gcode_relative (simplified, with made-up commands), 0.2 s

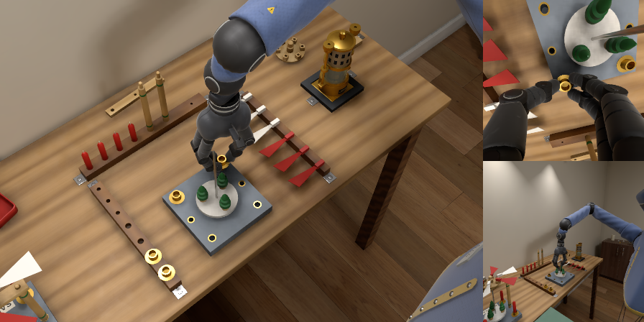R 676 -6 913, 2 4 -100, 48 87 4, 12, tips 0 -17 176, 15 18 178, -15 18 178. Base. Camera 192 506 1972, 35 -42 -84, -76 -64 0

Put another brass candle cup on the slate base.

G91 G1 X1.8 Y-0.2 Z-1.9 A0.5 B0.3 C0.0 S0.0
